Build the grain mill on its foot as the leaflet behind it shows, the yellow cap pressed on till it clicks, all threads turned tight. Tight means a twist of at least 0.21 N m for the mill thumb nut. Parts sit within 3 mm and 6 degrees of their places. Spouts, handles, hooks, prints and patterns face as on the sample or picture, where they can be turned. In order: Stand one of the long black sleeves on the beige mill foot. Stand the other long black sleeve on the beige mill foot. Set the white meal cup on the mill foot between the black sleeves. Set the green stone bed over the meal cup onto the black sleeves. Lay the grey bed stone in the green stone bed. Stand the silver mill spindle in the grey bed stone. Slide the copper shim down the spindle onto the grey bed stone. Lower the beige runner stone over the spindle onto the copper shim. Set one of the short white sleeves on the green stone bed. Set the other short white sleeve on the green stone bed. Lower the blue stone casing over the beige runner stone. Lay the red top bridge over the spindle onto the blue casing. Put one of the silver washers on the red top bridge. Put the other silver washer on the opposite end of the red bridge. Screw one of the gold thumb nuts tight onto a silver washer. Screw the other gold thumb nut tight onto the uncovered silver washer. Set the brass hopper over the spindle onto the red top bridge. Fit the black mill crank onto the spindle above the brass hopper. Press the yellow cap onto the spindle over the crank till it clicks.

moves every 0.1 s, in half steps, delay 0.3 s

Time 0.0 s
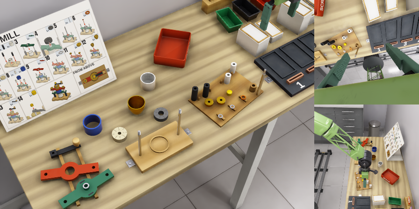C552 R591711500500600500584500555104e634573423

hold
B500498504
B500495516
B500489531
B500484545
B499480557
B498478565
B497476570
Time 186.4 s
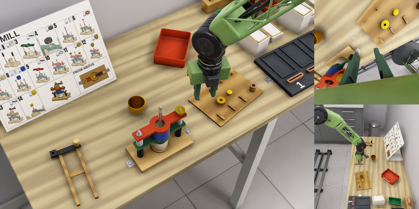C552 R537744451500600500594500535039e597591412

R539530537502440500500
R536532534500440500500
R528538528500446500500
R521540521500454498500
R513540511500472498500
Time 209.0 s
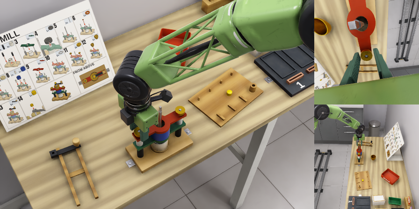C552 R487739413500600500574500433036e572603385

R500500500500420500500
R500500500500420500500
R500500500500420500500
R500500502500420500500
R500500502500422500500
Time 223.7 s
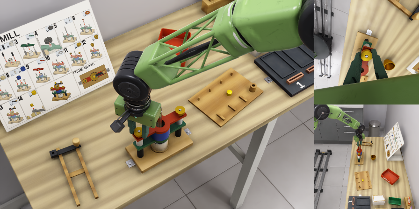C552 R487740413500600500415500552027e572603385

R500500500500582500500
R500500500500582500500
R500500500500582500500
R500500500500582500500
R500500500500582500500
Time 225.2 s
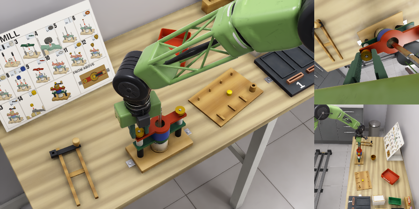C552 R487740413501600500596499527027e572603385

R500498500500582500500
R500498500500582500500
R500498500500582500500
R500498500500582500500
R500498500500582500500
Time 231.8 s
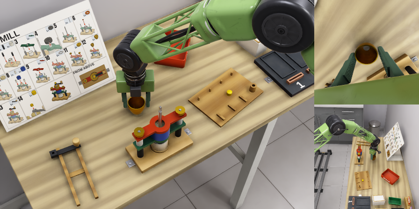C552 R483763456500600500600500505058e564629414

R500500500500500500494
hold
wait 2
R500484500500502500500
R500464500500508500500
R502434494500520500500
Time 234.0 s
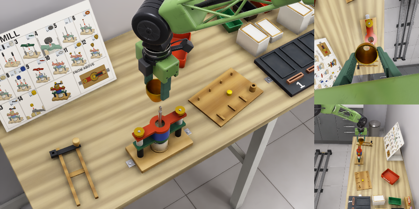C552 R500707424500600500558500418056e592584386

R500568500
R498546500
R502522500
hold
hold
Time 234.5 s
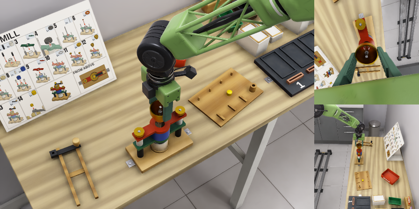C552 R501728422500600500555500416056e584592389

hold
hold
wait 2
R500504500
R500508500
R498510500
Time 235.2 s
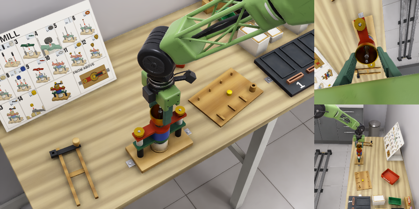C552 R501729422500600500555500417056e584592389

R500508500
R500506500
hold
hold
hold
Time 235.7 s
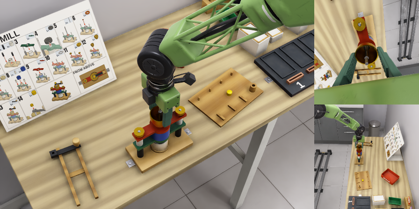C552 R501732422500600500555500417056e583593389

R500504500
R500508500
R500506500
R500502500
hold
hold
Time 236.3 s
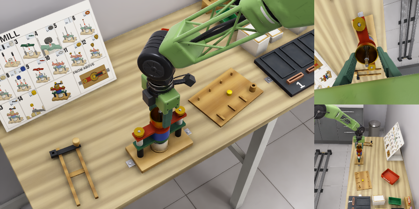C552 R501733422500600500555500417056e582594390

R500500500500500500510
hold
hold
hold
hold
hold
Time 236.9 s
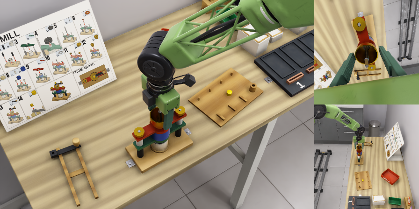C552 R501733422500600500555500417066e582594390

R500484500
R500464500
R500444500
R498436498500502500494
R482438497
R460452497500504500490
R433496495500506500500
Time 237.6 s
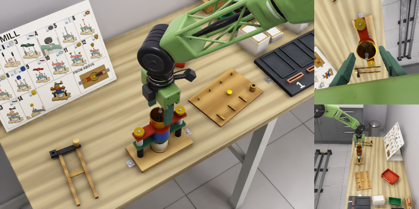C552 R501724422500600500555500416066e586589388

R417536492500506500495
R407558490
R409556492500504500496
R409554492500506500500
R409558492500506502495
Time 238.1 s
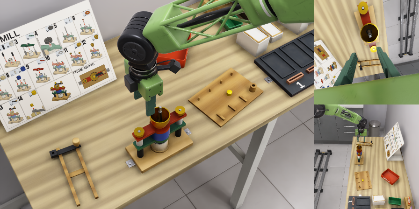C552 R485722421500600500551500414051e576599387

R409558490500504502500
R411554492500504502496
R409556492500504502500
R409556492500504502495
R409556490500504500500
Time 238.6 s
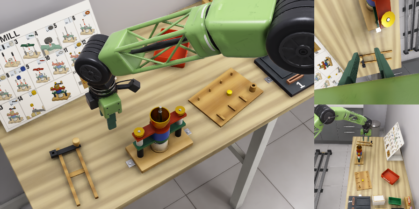C552 R461736419501600500547500412039e557623388

R411558492500506500497
R423564493
R439566494500504502500
R464558496
R484544499
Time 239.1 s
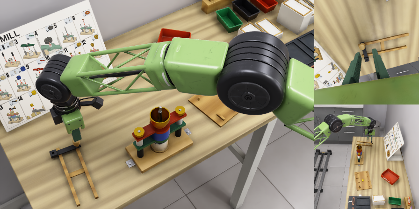C552 R437752417501600500543499410029e541656387

R496520500
hold
hold
hold
hold
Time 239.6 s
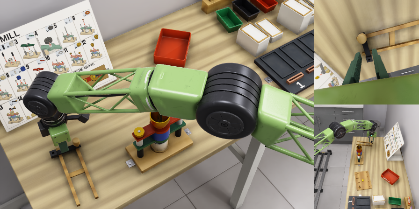C552 R430763416500600500542500409029e537667387

hold
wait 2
R500516500
R498530500500498500500
R498538500
R500532500500500500489
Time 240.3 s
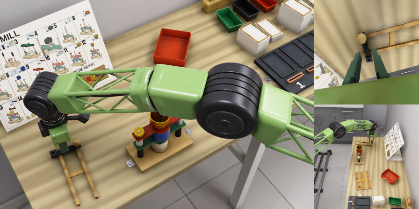C552 R430763416500600500542500409029e537667387

R500522500
R500512500
hold
hold
R500500500500500500497
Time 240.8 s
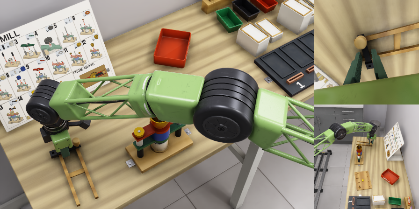C552 R430771416500600500543500410018e536672388

hold
R500500500500500500492
hold
hold
hold
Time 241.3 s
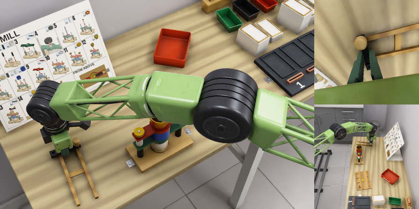C552 R430771416500600500543500410015e536672388

hold
hold
R500484500
R502464500500498500500
R508436501
R518420503500496500500
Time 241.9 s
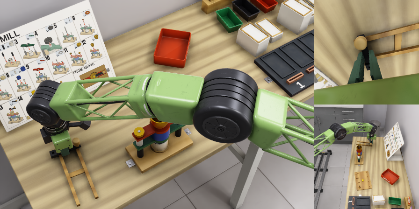C552 R430771416500600500543500410014e536671388

R536412506500496500500
R555414508500496500500
R573426511500496500500
R585438512500496498500
R591448514500496498500
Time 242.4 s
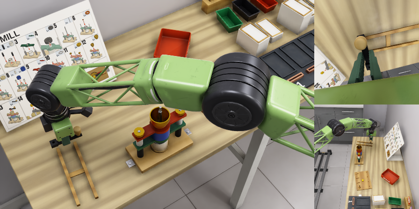C552 R436752417500600500545500411014e543650387

R593452514
R593452514500496498500
R593452514
R593454514500496498500
R595452514
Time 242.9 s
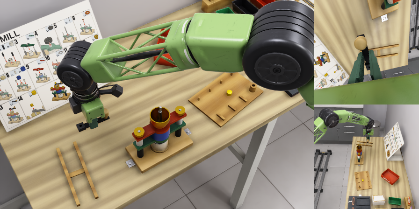C552 R459737420500600500548500412014e560620389

R593452512498496500500
R593452514498496498500
R593452514500496498500
R591458514
R587474514500496498500
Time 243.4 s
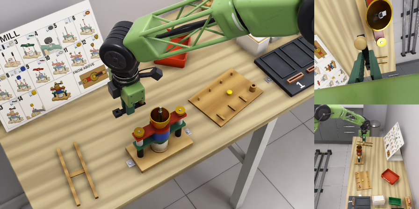C552 R485724423500600499552500414014e579597389

R575494511
R544516505
R518528503
R502524502
hold
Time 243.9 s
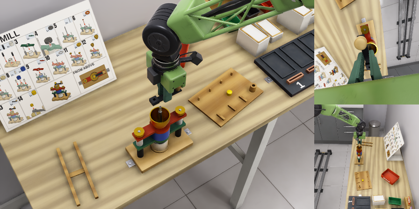C552 R507717426500600499554499416014e592585390

hold
hold
hold
hold
hold
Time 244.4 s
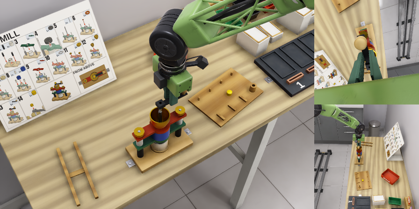C552 R508721427501600500554499416014e591586390

R500504500498500500500
R500508500
R500510500
R500510498
R500506500
hold
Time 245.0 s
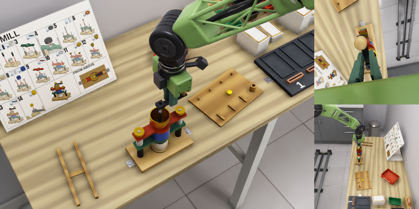C552 R508722426501600499554498416014e591587391

hold
hold
R500510500
R500520500
R500522500
R500514500
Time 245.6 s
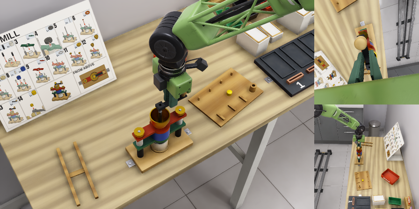C552 R508723426501600499554498416014e590587391

R500506500
R500502500
hold
hold
R500502500500500498510
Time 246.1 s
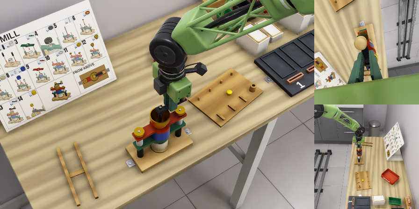C552 R508727426501600499554498416014e588589392

hold
hold
R500498500
hold
hold
hold
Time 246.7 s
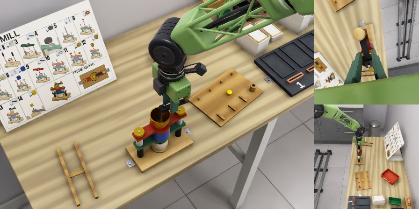C552 R508727426501600498554498416025e588589392

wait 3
R500484500
R500464500
R502442500500496502500
R504434504500490500500
R519448519500470500500
R537474536500452500503
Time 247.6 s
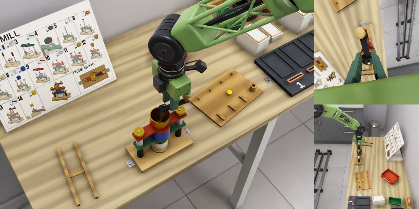C552 R508722426501600499554498416025e591586390

R556510552500446500500
R565538564500448500503
R569550567500448500500
R571550565500448500500
R571548565500450500500
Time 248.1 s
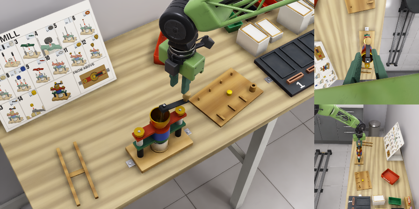C552 R518715435501600499581499441028e599582395

R569550567500450500500
R569550565500448500503
R570550563500448500504
R569550565500448500500
R567554566502448502500
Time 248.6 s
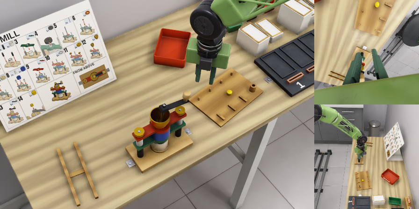C552 R537729453501600499599499485030e604584409

R560564558502446502500
R553576548500444500500
R537584538500452500500
R526584524500464500500
R513568511500480500500
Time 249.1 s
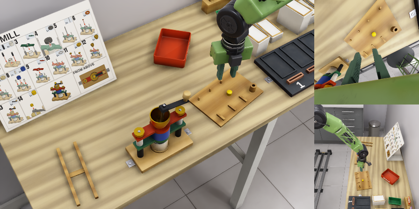C552 R555745469500600500594500535032e607591425

R504548506
R502522500
R500508500502500500500
hold
hold
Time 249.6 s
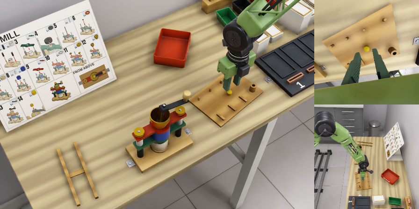C552 R560763474500600499584500555032e603601433

hold
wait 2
R500514500
R500528500
R500538500
R500534500500500500489
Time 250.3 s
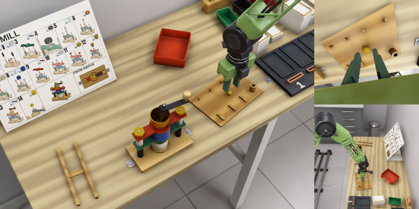C552 R560763474500600500584500555032e602601434

R500522500
R500510500
hold
hold
R500500500500500500497
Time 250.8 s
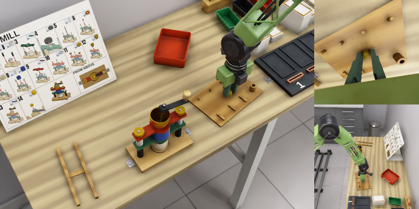C552 R560771474500600500584500555021e599606436

hold
R500502500500500500491
hold
hold
hold
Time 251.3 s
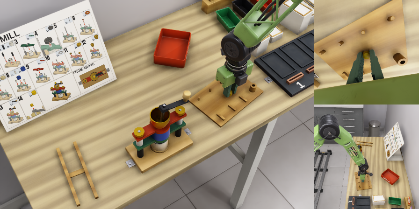C552 R560771474500600500584500555017e599606436

hold
hold
R500484500
R498464498
R496434496498500502500
R491414493
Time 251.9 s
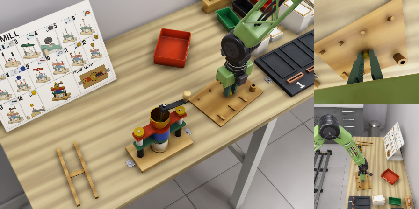C552 R560771474500600500584500555017e600605436

R485402485498500502500
R474402476498500502500
R464406468498500502500
R455412459498500502500
R446422450498500502500
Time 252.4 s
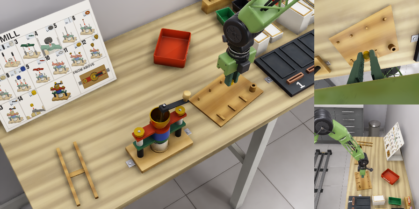C552 R557750472498600499584502555017e608591425

R440432444498500502500
R432444439498500502500
R429454435498500502500
R425458433496500504500
R427460433
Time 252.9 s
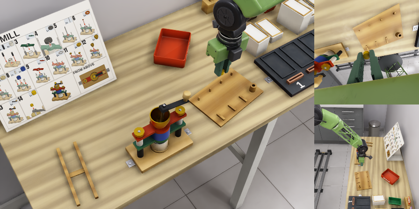C552 R543729459497600498584504555017e608582410

R425462433
R425462431498500502500
R425462431498500504500
R427464433
R432482437498500502500
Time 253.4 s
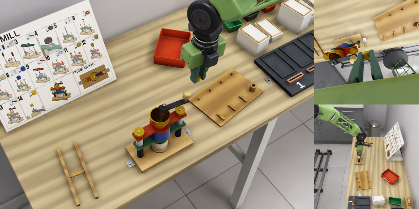C552 R523717441495600496584507555017e602580397

R440502444
R464522466498500502500
R487530487
R498522500
hold
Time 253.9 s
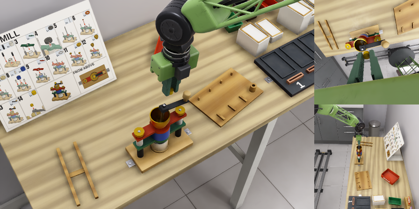C552 R505713424493600495583509554017e595583389

hold
hold
hold
hold
hold
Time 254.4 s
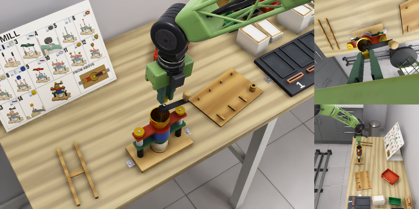C552 R504716424492600495583509554017e593584390

R500510498
R498520498
R498524498
R498522500
R500518500
R500516500
R500508498
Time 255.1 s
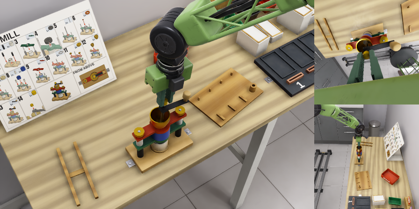C552 R504720424492600495583509554017e591586390

hold
hold
hold
R500500500500500500510
R500500500500500500508
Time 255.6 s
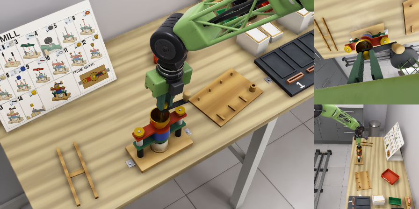C552 R504723423492600495583509554017e590587391

hold
hold
hold
hold
R500494502
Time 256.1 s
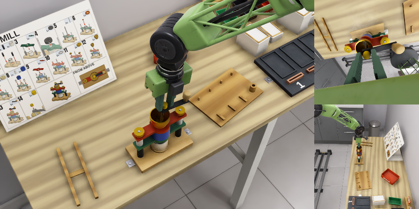C552 R504723423492600495583509554025e590587391

R500486502
R502482500
R502484500500500502500
R502490500
hold
hold
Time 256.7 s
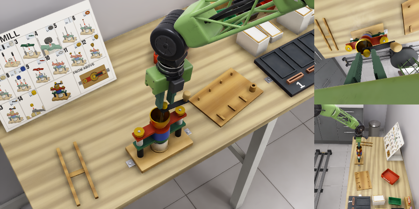C552 R504720424492600495583510554025e592585390

R500500500500500500475
hold
hold
hold
hold
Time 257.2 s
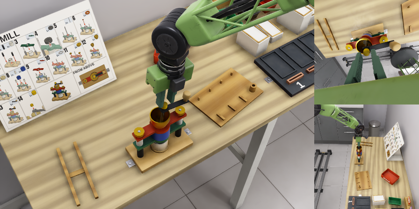C552 R504719424491599495583510554014e593585390

hold
hold
R498508498
R498514498
R498516500
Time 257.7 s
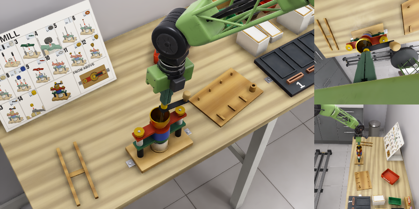C552 R504719424491599495583510554000e593585390

R500512500
R500516500
R498520500
R498524500
R498528498
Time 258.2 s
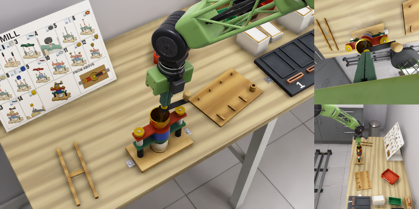C552 R504721423491599495583510554000e592586390

R498530498
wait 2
R498526498
R500516500
R500502500500500498510
R502488502500500498507
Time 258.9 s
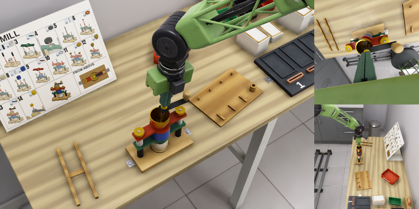C552 R504721423490599495583511554000e591586390

R502472502500500500531
R504462502
R504464502
R502480502
hold
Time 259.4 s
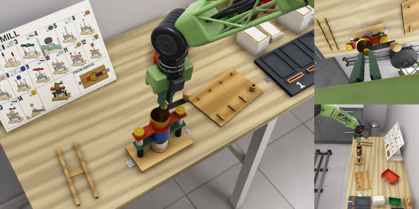C552 R504717424491599495583510554016e594583389

hold
hold
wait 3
R500484500502500498506
R502464500504500494521
R502442500505500492500
